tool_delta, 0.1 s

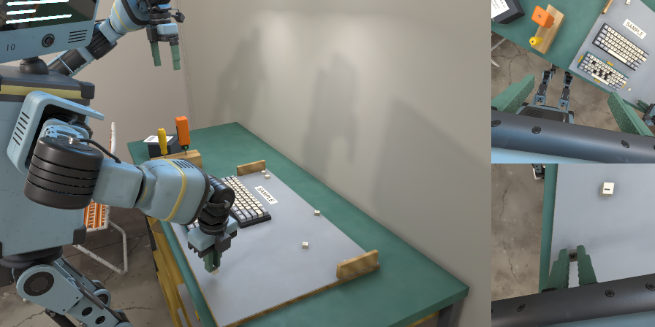R -113 599 703, -11 99 10, 71 1 71, 13. L -263 200 1197, 0 100 0, 66 0 -75, 110. Base. Camera 1516, -2 43 90, 100 5 0

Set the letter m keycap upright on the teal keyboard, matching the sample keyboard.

R543520491494500535495 L500500500
